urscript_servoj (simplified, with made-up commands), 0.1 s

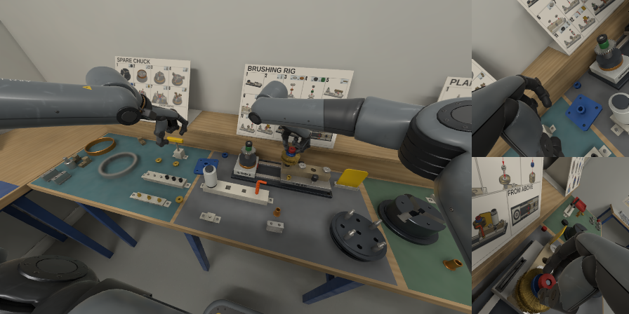R joints 104 27 -96 73 91 -106 145, 638 -64 1026, 0 0 -100, 10 -100 0, 20, tips 16 27 123, 25 64 124, 6 64 124, -13 42 57. L joints 23 129 -21 131 105 -37 28, 500 341 1087, 0 1 -100, -98 18 0, 29, tips 17 -15 108, 27 -77 109, 6 -44 75, -13 -40 67. Torso joints 639. Base. Head 15 42. Camera 131 24 1400, 72 19 -67, 26 -97 0
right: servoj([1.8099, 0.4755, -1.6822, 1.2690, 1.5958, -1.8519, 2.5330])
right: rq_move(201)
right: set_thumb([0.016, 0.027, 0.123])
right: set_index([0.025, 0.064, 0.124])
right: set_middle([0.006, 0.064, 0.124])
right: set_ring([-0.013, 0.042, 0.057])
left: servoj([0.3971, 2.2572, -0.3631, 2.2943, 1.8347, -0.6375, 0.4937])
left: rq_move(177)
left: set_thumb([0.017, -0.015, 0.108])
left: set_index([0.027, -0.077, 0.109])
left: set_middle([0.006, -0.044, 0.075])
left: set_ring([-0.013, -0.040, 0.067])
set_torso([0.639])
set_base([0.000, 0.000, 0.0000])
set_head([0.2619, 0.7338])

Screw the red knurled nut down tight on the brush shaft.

right: servoj([1.8099, 0.4743, -1.6813, 1.2671, 1.5956, -1.8551, 2.5339])
right: rq_move(240)
right: set_thumb([0.018, 0.040, 0.119])
right: set_index([0.024, 0.058, 0.122])
right: set_middle([0.006, 0.057, 0.121])
right: set_ring([-0.013, 0.041, 0.058])
left: servoj([0.3979, 2.2568, -0.3641, 2.2942, 1.8363, -0.6369, 0.4926])
left: rq_move(176)
left: set_index([0.026, -0.078, 0.109])
left: set_middle([0.006, -0.044, 0.074])
